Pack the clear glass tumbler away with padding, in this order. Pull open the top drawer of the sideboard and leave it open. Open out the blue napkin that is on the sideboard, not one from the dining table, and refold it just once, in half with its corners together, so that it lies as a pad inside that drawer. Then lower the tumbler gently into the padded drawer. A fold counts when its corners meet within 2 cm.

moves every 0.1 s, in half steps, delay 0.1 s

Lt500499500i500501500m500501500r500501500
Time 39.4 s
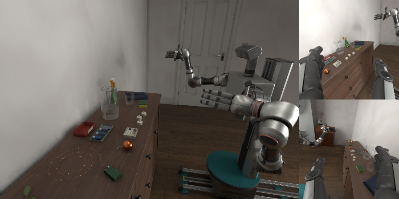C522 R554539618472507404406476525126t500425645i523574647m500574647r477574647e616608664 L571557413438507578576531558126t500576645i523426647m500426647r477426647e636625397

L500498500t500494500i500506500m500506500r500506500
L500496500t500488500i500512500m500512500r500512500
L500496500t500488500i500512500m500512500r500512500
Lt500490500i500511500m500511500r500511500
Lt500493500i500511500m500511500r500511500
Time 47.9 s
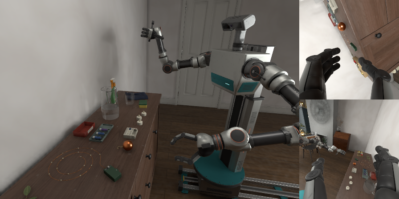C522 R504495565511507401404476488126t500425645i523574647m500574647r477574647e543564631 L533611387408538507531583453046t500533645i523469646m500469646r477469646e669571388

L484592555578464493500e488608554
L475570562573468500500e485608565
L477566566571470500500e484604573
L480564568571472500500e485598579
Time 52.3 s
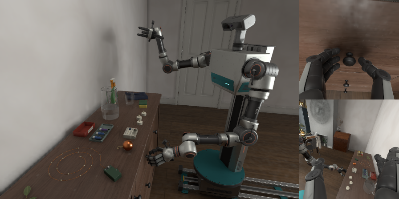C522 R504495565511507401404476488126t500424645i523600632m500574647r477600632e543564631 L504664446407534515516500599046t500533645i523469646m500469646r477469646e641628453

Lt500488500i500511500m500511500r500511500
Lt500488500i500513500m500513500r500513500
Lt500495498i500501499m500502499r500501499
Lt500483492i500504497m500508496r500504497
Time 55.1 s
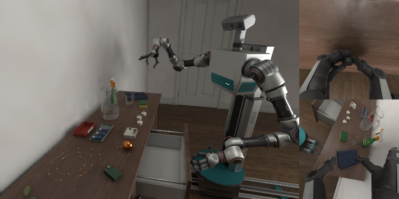C522 R501558611470578446413454481043t500462645i523600632m500523647r477600632e576567675 L569664436407534515516500599027t500519643i523495641m500474647r477485645e702612437

R499572551532508512500t500512500 L570500484
R497574551532510513500t500513500 L559500485
R499574549532510513500t500506498i500502498m500491497r500502498 L549500487
R499574549532510512500t500501499i500503497m500499500r500503497e541508518 L541500488
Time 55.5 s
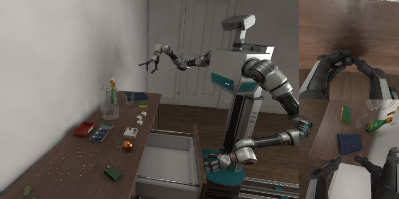C522 R500575623459585468416451476026t500475645i523600632m500519646r477600632e587566682 L581664434407534515516500599027t500519643i523495641m500474647r477485645e710603432

R499572547532510512500t500503499m500498500e539506517 L537500489
R499550533524508509500t500510498i500501499m500490497r500501499e528502512 L525500490
R500520514t500502501i500503497m500503501r500503497e511502504
Rt500501501i500504496r500504496
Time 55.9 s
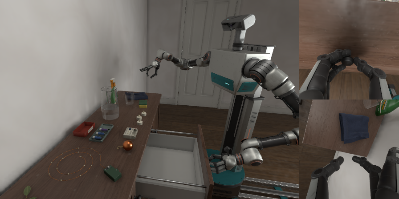C522 R499585630453587483418450472016t500479644i523599633m500513645r477599633e593567684 L586664433407534515516500599027t500519643i523495641m500474647r477485645e713599429

Ri500504496r500504496
L500500500
Rm500501500
hold
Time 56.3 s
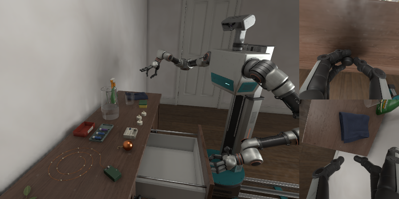C522 R499585630453587484418450472024t500478645i523598633m500520647r477598633e593567684 L586664434407534515516500599027t500518643i523495641m500473647r477485645e713599430

hold
Ri500504496r500504496
L500500500t500473486m500524492
hold
Ri500506494
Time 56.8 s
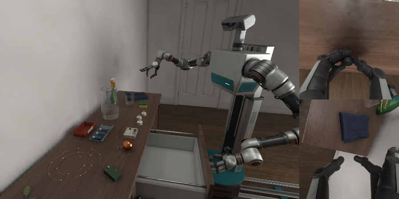C522 R499585630453587484418450472024t500478645i523598633m500520647r477598633e593567684 L586664434407534514515500599027t500518643i523495641m500473647r477484645e713599430

Rr500504496
L500500500
Ri500504496
hold
Rr500504496
Lt500481492m500518495r500509497
Lt500494498m500506499r500503499
Ri500504496 Lt500501500i500499500m500499500r500499500
Lt500501500i500498500m500499500r500499500
Rr500504497 Lt500502500i500497500m500498500r500498500
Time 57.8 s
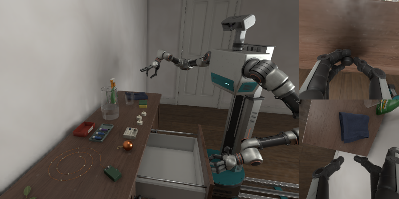C522 R499585630453587484418450472024t500478645i523598633m500520647r477597634e593567684 L587664434407534514515500599030t500519644i523495641m500471647r477483645e713599430

Lt500502500i500497501m500498500r500498500
Ri500504496 Lt500507500i500489502m500495500r500492500
Rr500504496 Lt500514501i500480504m500492500r500485501
Lt500512501i500480504m500495499r500485500
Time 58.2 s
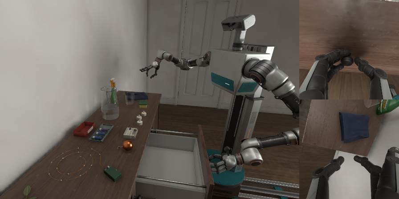C522 R499585630453587484418450472024t500478645i523598633m500520647r477600632e593567684 L586664434407534515516500599038t500523644i523488642m500468647r477478646e713599430

Rr500504497 Lt500508501i500485503m500499499r500492501
Ri500506494r500503498 Li500491501m500503499
Rr500504497 Li500495501m500503500
Ri500504496r500501499 Lm500503500r500501500
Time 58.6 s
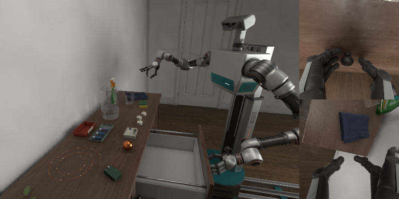C522 R499585630453587484418450472024t500478645i523598633m500520647r477602630e593567684 L586664434407534515516500599049t500533645i523470646m500466646r477467647e713599430

Ri500504496
hold
Ri500504496
hold
R500502498 L506498497
R498514498 L525486488
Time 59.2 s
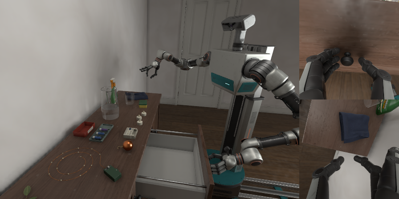C522 R499586630453587484418450472024t500478645i523598633m500520647r477602629e593568684 L587664433407534515516500599047t500533645i523468647m500468647r477468647e713599430

R495526497i500504496 L541470476499500496500
R493532495 L536450468499500490500
R493532495 L519434463498500486500
R493532497 L502420455497500482500
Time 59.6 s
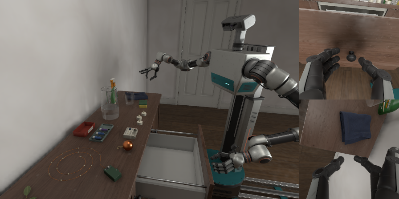C522 R498591629453587484418450472024t500478645i523598633m500520647r477602629e593570683 L594656428409539514516500599047t500533645i523468647m500468647r477468647e719591427

R493532495i500504496 L491412451497500478500
R493532495 L485408450497500476500
R493530495 L479410451495500477500
R493530495 L466416459495502479500
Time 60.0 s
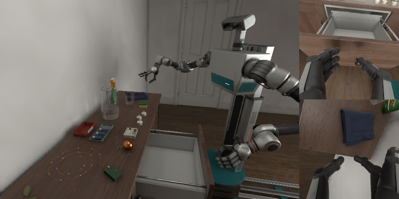C522 R497599628453587484418450472024t500478645i523598633m500520647r477602629e593574681 L591634416418556513516500599047t500533645i523468647m500468647r477468647e721581421

R493532495i500504496 L451426467495504480500
R493532497 L430438478496504484500e423474416
R493530495 L411448489496506486500
R493530495500500502500 L402454496496508486500
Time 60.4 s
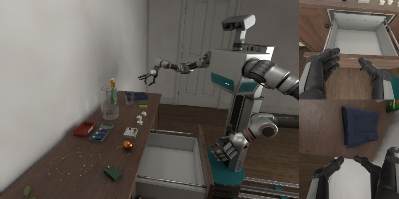C522 R495606627453587484418450472024t500478645i523597634m500520647r477602629e593578679 L577621411427566514520500598047t500533645i523468647m500468647r477468647e705575403

R493530495i500504496 L402458496496508486500
R495528497 L413462497496508486500e382414422
R495524497 L421464499498508488500e385376432
R496518499 L431468496497506490500e381326447
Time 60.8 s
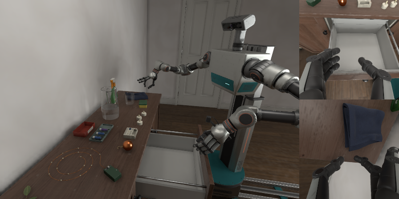C522 R494612626453587484418450472024t500478645i523597634m500520647r477602629e593581678 L557612411435574517526500597047t500533645i523468647m500468647r477468647e679556385

R498510500i500504497 L442472492497504492500e383318473
L447476498499504494500e394356497
L448478504499504494500
Ri500504496 L437474501499506492500
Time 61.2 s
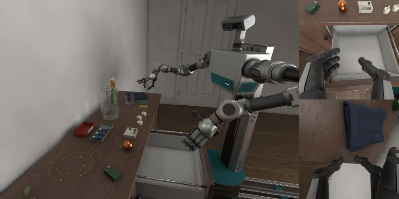C522 R494613626452587484418450472024t500478645i523599632m500520647r477602629e593582677 L545607410440578517528500596047t500533645i523468647m500468647r477468647e655523383

L423468497498508488500e369378547
Ri500504497 L427468500497506490500e386404551
Ri500502498 L460480504
Ri500504496
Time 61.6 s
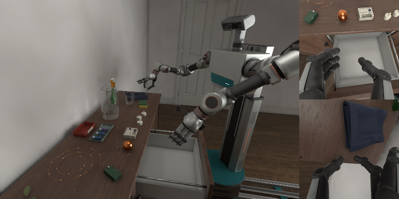C522 R493613626453587484418450472024t500478645i523600631m500520647r477602629e593582677 L532602410445582519532500595047t500533645i523468647m500468647r477468647e636506390

Ri500502498 L503498495500500500500
L501500496
hold
hold
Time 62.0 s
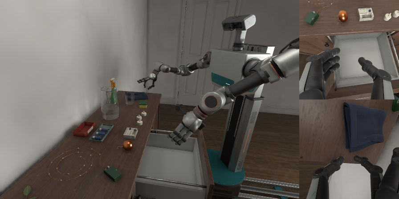C522 R494613626452586484418450472024t500478645i523603629m500520647r477602629e594582678 L532601410445582519532500595047t500533645i523468647m500468647r477468647e634504391

hold
R502498498
R502498498 L504500497
hold
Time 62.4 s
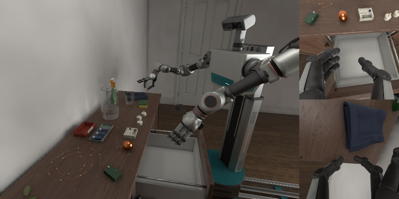C522 R494613626452586484418450472024t500478645i523603629m500520647r477602629e594582678 L532601410445582519532500595047t500533645i523468647m500468647r477468647e634504391

hold
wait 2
Lt500502501i500497501m500498501r500497501
Lt500512503i500480502m500489502r500481503
Lt500526504i500462500m500475503r500455498
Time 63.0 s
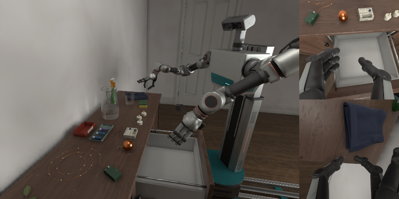C522 R494613626452586484418450472024t500478645i523603629m500520647r477602629e594582678 L532601410445582519532500595053t500536646i523464648m500465648r477463648e634504391

Lt500536500i500447491m500465500r500443487
Lt500534497i500453485m500469497r500450481
Lr500475487
Li500486491m500491498r500487490
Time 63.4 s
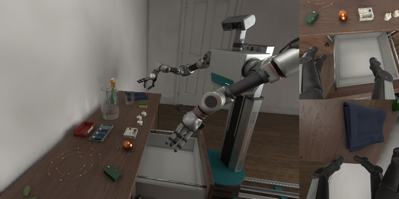C522 R494613626452586484418450472024t500478645i523603629m500520647r477602629e594582678 L532601410446582519532500595119t500569647i523412639m500431648r477406636e634504391

Li500490492r500494495
Lt500502499i500492494
R494504499
R483516496
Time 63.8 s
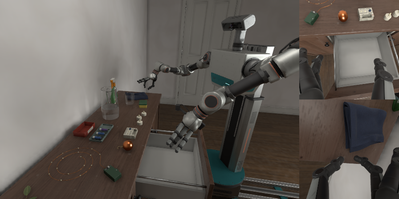C522 R494613626452586484418450472024t500478645i523603629m500520647r477602629e594582678 L532601410445582519532500595126t500576645i523398630m500426647r477398629e634504391

R477526493
R475528494
R481526497
R488524498500500500500
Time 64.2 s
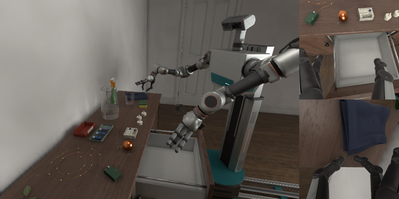C522 R489618625453587484418450472024t500478645i523603629m500520647r477602629e591585674 L532601410446582519532500595126t500576645i523397629m500426647r477398629e634504391

R494520499
hold
hold
hold
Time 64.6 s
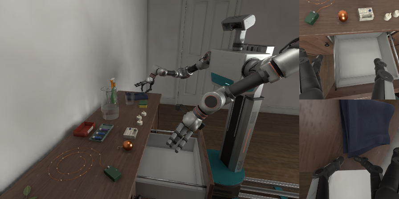C522 R488621624453587484418450472024t500478645i523603629m500520647r477602629e590587672 L532601410446582519532500595126t500576645i523397629m500426647r477398629e634504391

hold
hold
R498502502
hold
R500500500
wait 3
R500504500
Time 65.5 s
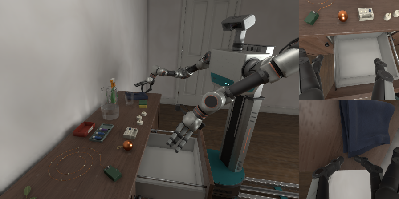C522 R487621625453587484418450472024t500478645i523603629m500520647r477602629e590587672 L532601410445582519532500595126t500576645i523397629m500426647r477398629e634504391

R500510500
R500512500
R500512500
R500510500
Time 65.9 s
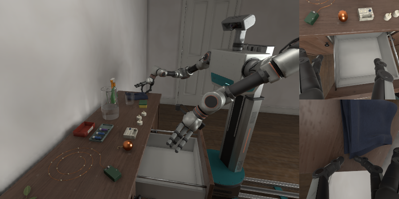C522 R487623625453587484418450472024t500478645i523603629m500520647r477602629e590588672 L532601410446582519532500595126t500576645i523397629m500426647r477398629e634504391

R502512500
R500498500
Rt500497501
hold
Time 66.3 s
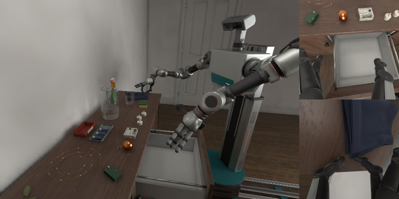C522 R488623625453587484418450472023t500479645i523603629m500520647r477602629e590588672 L532601410446582519532500595126t500576645i523397629m500426647r477398629e634504391

hold
R500500500
hold
R496500499
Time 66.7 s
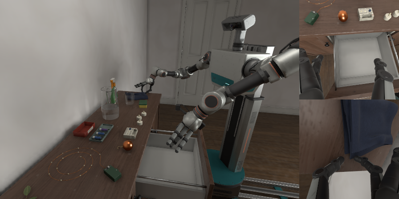C522 R488623625453587484418450472024t500479645i523603629m500520647r477602629e590588672 L532601410445582519532500595126t500576645i523397629m500426647r477398629e634504391

R489500496
R485500494
R485500494
R483500494
